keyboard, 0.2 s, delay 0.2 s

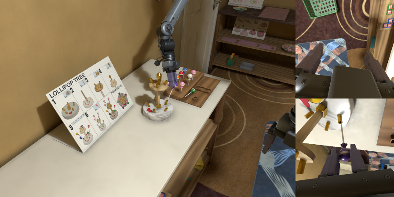R 140 669 1094, 18 82 -54, 54 37 75, 27. L 376 506 445, 0 100 0, -68 0 73, 94. Base. Camera 814, 0 57 82, 100 -1 0

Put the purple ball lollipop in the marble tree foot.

R> a2 f3 s2 x27
